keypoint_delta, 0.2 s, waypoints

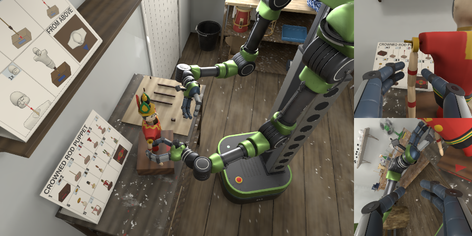R 36 865 672, -2 42 -91, -58 74 35, 31, tips 0 -25 145, 12 23 146, -12 24 147. L -143 896 517, -99 2 14, 14 9 99, 33, tips 0 25 145, 12 -25 147, -12 -25 147. Base. Camera 1877, -3 80 60, 100 4 0

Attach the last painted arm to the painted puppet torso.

R500500500503497498498503502t500500500i500499500m500500500 L500500500501500504499500496t500500500i500499500m500499500 B500500500
